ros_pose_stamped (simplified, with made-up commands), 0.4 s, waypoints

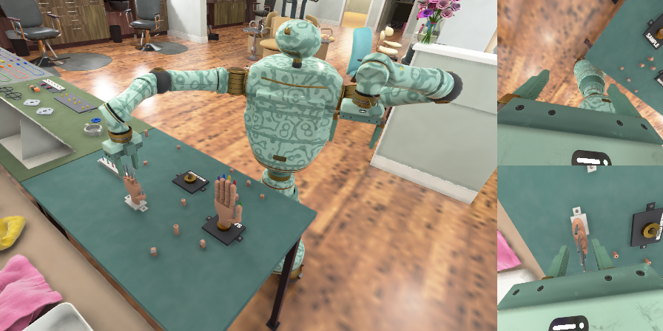R 539 -474 161, 0 0 -100, -93 38 0, 44. L 391 223 343, 0 1 -100, 0 -100 -1, 110. Base. Camera 1187 72 749, -80 -16 -58, -25 97 7
right_pose: {position: {x: 0.5392, y: -0.4735, z: 0.1607}, orientation: {x: -0.558, y: 0.830, z: 0.000, w: 0.000}}
right_gripper: {position: 0.0440}
left_pose: {position: {x: 0.3905, y: 0.2226, z: 0.3431}, orientation: {x: -1.000, y: 0.000, z: 0.000, w: 0.003}}
left_gripper: {position: 0.1100}
base: {forward: 0.0000, left: 0.0000, turn_left: 0.000}

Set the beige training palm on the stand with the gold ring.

right_pose: {position: {x: 0.5397, y: -0.4739, z: 0.1222}, orientation: {x: -0.558, y: 0.830, z: 0.002, w: -0.003}}
left_pose: {position: {x: 0.3908, y: 0.2224, z: 0.3430}, orientation: {x: -1.000, y: 0.000, z: 0.000, w: 0.000}}
base: {forward: 0.0003, left: 0.0002, turn_left: 0.000}
